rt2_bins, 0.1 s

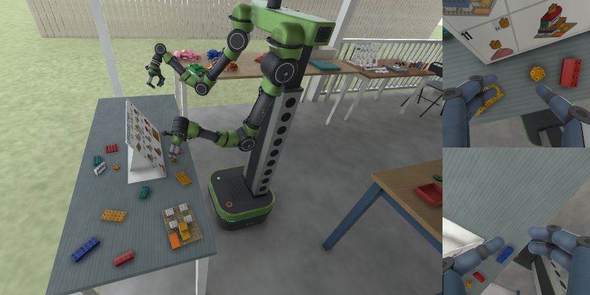R 550 -437 222, 0 0 -100, -76 -65 0, 30, tips 0 -24 130, 12 23 131, -12 23 130. L 522 117 101, 25 -3 -97, -38 -92 -7, 56, tips 0 37 146, 12 -36 146, -12 -35 147. Base. Camera 604 980 879, -28 -71 -65, -95 31 8

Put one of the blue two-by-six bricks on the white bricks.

0 128 128 128 128 128 128 193 128 128 128 128 128 128 128 128 128 133 108 128 136 115 99 142 128 128 128 128 128 128 128 128 128 128 128 128
